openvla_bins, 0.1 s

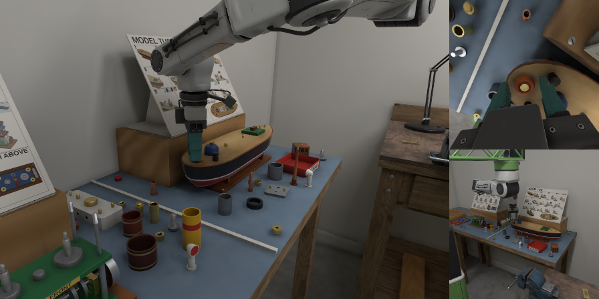R -77 6 756, -3 95 32, -20 -32 93, 50. Base. Camera 376, 3 -95 -32

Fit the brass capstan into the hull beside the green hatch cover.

131 118 134 128 127 129 113 128 128 128
